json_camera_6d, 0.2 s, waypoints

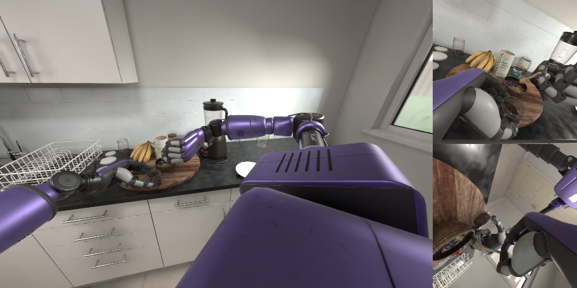R -297 39 791, -100 3 7, -3 70 -72, 0, tips 29 71 195, 33 93 198, 12 79 110, -17 75 98, -39 74 89. L -362 186 789, 77 40 51, 36 39 -85, 74, tips 26 -30 218, 42 -132 219, 11 -129 219, -17 -75 98, -39 -74 89. Camera 569, 1 -91 -41
{"right": {"position": [-0.297, 0.039, 0.791], "rotation": [0.075, 0.718, 0.692, -0.028, 0.695, -0.718], "gripper": 0.000, "thumb": [0.029, 0.071, 0.195], "index": [0.033, 0.093, 0.198], "middle": [0.012, 0.079, 0.110], "ring": [-0.017, 0.075, 0.098], "little": [-0.039, 0.074, 0.089]}, "left": {"position": [-0.362, 0.186, 0.789], "rotation": [0.531, -0.833, -0.154, 0.361, 0.387, -0.848], "gripper": 0.074, "thumb": [0.026, -0.030, 0.218], "index": [0.042, -0.132, 0.219], "middle": [0.011, -0.129, 0.219], "ring": [-0.017, -0.075, 0.098], "little": [-0.039, -0.074, 0.089]}}

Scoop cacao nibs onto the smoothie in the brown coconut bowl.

{"right": {"position": [-0.304, 0.049, 0.763], "rotation": [0.088, 0.688, 0.720, 0.137, 0.708, -0.693], "gripper": 0.000, "thumb": [0.034, 0.085, 0.188], "index": [0.034, 0.080, 0.191], "middle": [0.012, 0.079, 0.110], "ring": [-0.017, 0.075, 0.097], "little": [-0.038, 0.074, 0.089]}, "left": {"position": [-0.361, 0.186, 0.790], "rotation": [0.531, -0.833, -0.155, 0.361, 0.388, -0.848], "gripper": 0.059, "thumb": [0.027, -0.047, 0.216], "index": [0.041, -0.122, 0.218], "middle": [0.011, -0.122, 0.217], "ring": [-0.018, -0.075, 0.098], "little": [-0.038, -0.074, 0.089]}}
